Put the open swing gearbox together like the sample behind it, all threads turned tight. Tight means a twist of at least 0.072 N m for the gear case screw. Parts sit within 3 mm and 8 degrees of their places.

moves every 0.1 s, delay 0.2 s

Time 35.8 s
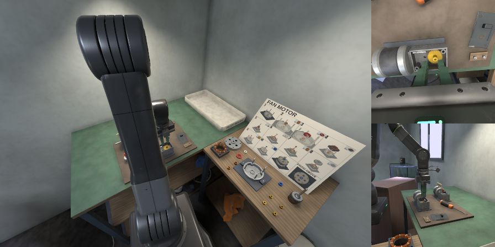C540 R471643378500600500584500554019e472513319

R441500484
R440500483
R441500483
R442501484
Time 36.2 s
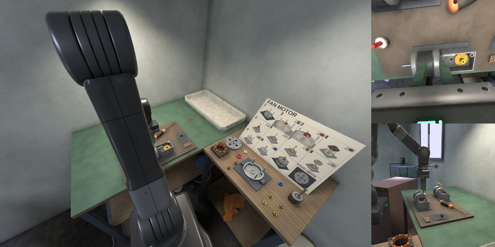C540 R450640372501600500584499554024e466512313

R448508485
R457514488
R474516493
R488513497
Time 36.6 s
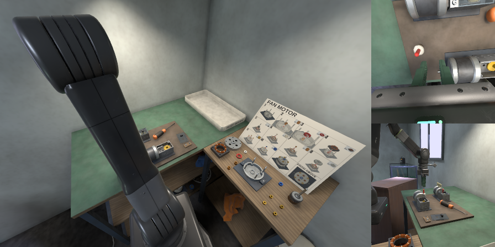C540 R427642365501600501584499554024e457514311

R497507499
hold
hold
hold
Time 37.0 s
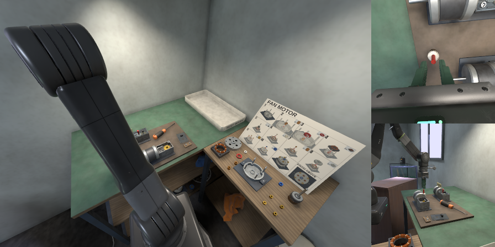C540 R419647363501600500584499554024e450516314

hold
hold
R501500500
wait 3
R501505499
R501511499
R501513500
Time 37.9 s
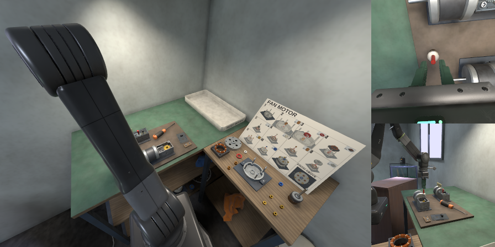C540 R419647363500600500584500554024e450516314

R501512500
R501508499
hold
hold
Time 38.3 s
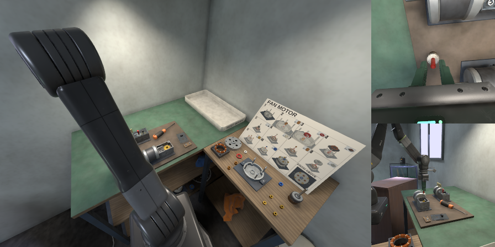C540 R419652363500600500584500554024e447518317

R501499500500500500483
hold
hold
hold
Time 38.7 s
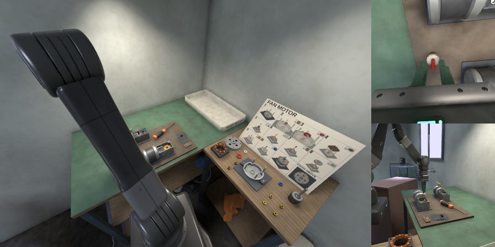C540 R420653363500600500584500554024e447519317

hold
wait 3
R501496499
R501490499
R500476499
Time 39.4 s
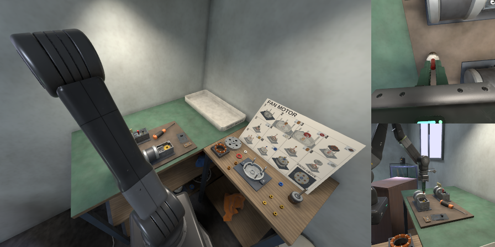C540 R420653363500600500584500554009e447519317

R502464500
R508457501
R517457503
R533467507
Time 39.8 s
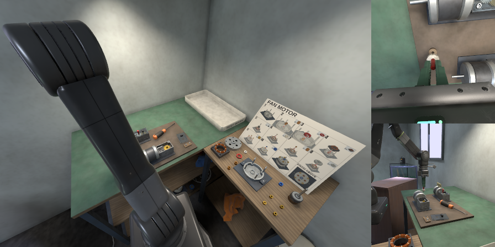C540 R420642363500600500584500554009e453515312

R548480511
R557491513
R561497514
R562500514
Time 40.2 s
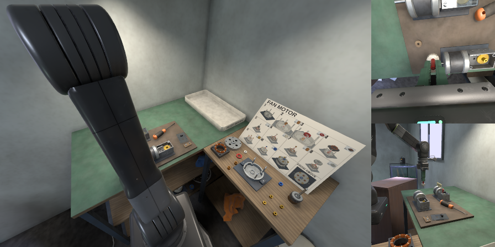C540 R435630367500600500584500554009e465511305

R560502513
R550510511
R538519509
R522529505
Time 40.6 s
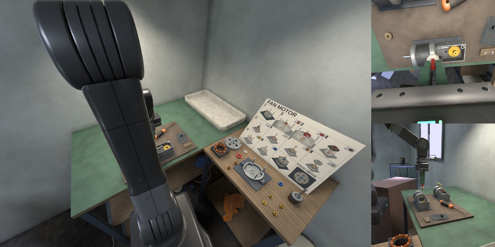C540 R462631374499600500584501554009e473510306

R509533502
R502526500
R500515499
R500506499
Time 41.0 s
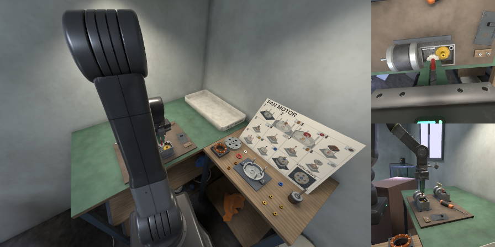C540 R468642375500600500584500554009e472512314

R500502499
hold
hold
hold
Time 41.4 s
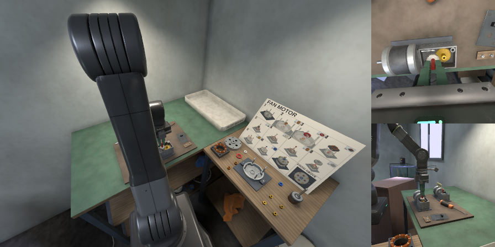C540 R468644375500600500584500554009e471513318

R500502500
R500504500
R500505499
R500505499
R500506499
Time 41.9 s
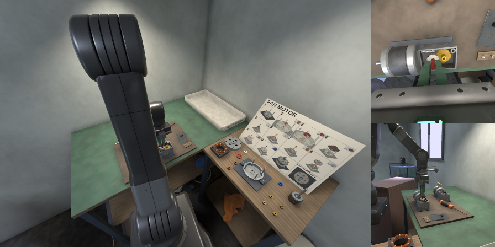C540 R468646375500600500584500554009e471513319

R500505499
R500503499
hold
hold
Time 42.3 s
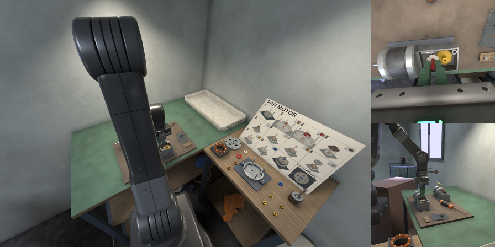C540 R468648375500600500584500554009e470514321

R501500499500500500511
hold
hold
R500500500
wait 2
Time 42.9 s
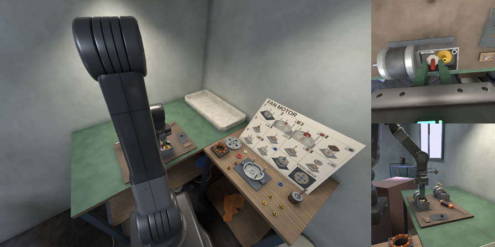C540 R468648375500600500584500554020e470514321

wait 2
R500493499
R500487499
R502483502
R506482508500501500510
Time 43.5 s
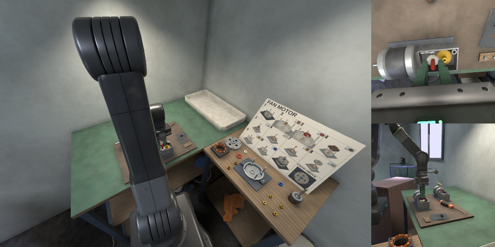C540 R468647375500600500584500554020e470514320

R517488521500503500500
R528497534500506500500
R536508546500508500500
R539516551500508500500
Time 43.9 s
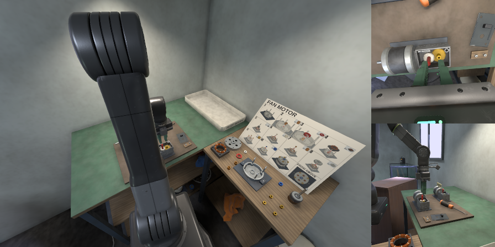C540 R473641382500600500586500552020e473514322

R538528549500508500500
R535535544501507500500
R524529531501505500500
R513518516
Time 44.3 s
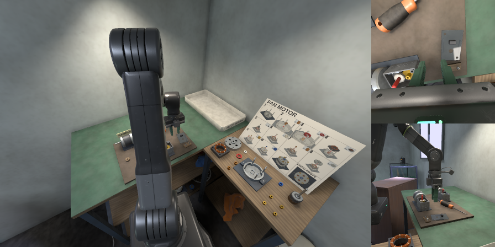C540 R486647400500600499591501543030e477521338

R505507506501501499500
R501502501
hold
hold
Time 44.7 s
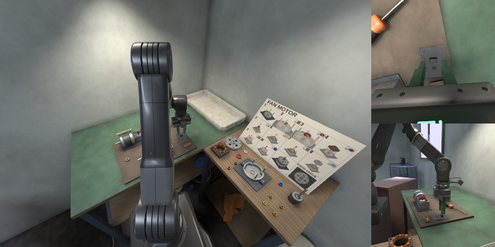C540 R493656409500600500592501538030e480529349

hold
hold
R499499498
hold
R499499498
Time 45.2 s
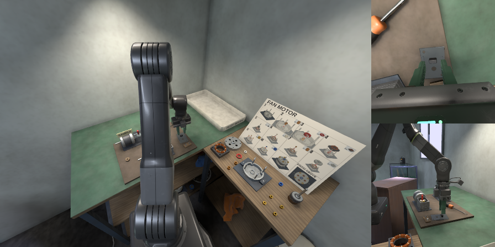C540 R493656409500600500592500538030e479529349

hold
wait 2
R500505499
R500511500
R500514500
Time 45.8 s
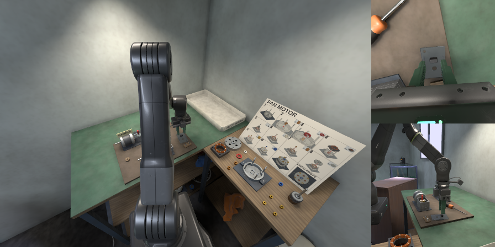C540 R493656409500600500592500538030e479529349

R500512499
R500507498
hold
hold
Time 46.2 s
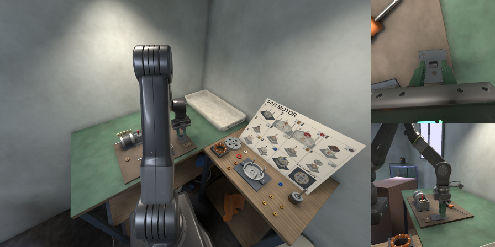C540 R493662409500600500592500538030e479531352

R500499499500500500481
hold
R500500500
hold
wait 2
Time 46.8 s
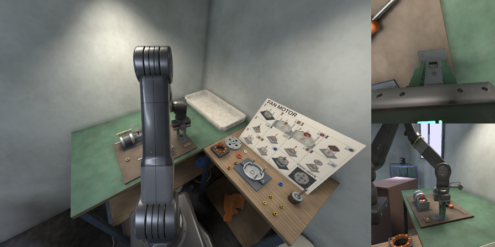C540 R493662409500600500592500538022e479531353

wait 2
R499495498
R498489497500502500500
R495476491500511500500
R489463483500521500500
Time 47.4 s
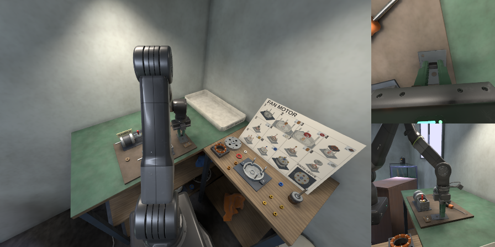C540 R493661409500600500593500538017e479531352

R481455472500535500500
R475457463500546500500
R473469458500552500500
R472482457500554500500
